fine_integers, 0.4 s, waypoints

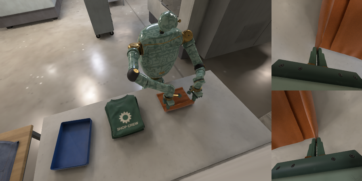R 515 -110 887, 14 1 -99, 99 -3 14, 5. L 521 134 887, 16 1 -99, -99 2 -16, 5. Base. Camera 971 -475 1853, -60 13 -79, 31 95 -7
51549,-11027,88672,21802,21220,1648,456,52120,13410,88721,-21121,21575,-1607,485,0,0,0

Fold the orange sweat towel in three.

48070,-10910,89521,21410,20862,2339,512,48478,13576,89591,-20820,21261,-2200,583,0,-1,0
